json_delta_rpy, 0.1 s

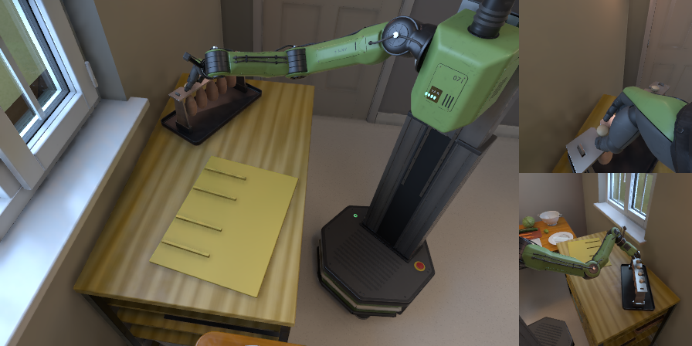R 462 -681 184, 40 -41 -82, -71 -71 1, 20, tips 15 23 124, 15 71 125, 6 44 74, -10 41 66. Base. Camera 973 243 913, -44 -48 -76, -75 67 1

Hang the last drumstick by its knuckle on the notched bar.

{"arm": {"position": {"x": -0.8, "y": 0.6, "z": 4.0}, "grip": 0.21}}
